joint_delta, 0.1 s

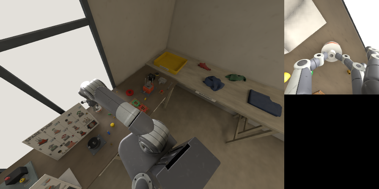R joints -19 74 -2 60 -12 53 26, 718 213 853, 0 0 -100, 92 -40 0, 21, tips 0 -24 175, 30 108 169, 0 21 177, -30 108 169. Torso joints 925. Base. Camera 0 113 1786, 48 -35 -80, -59 -81 0

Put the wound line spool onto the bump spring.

R506473500528500499494486t500514495i500492505m500481493r500492505 B500500500
